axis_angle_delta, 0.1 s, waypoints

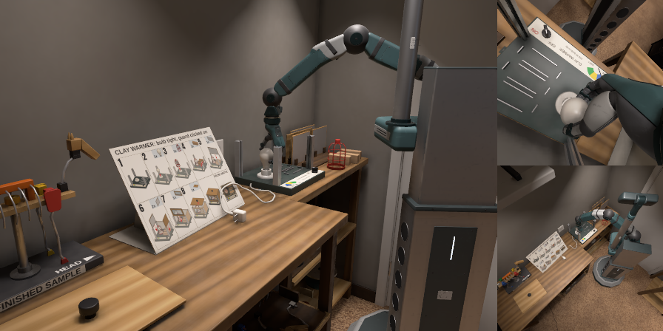R 202 595 116, 39 45 -80, -52 -62 -59, 55, tips 15 8 124, 21 79 125, 4 78 125. Base. Camera -1246 591 471, 96 5 -27, 6 -100 0

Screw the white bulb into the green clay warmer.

position: -0.1 0.1 0.0; rotation: 0.00 0.00 -1.00 13.4; gripper: 4.0; thumb: 0.0 1.3 -0.1; index: 0.0 -0.9 -0.1; middle: 0.0 -0.6 -0.1
base: 0.0 0.0 0.0
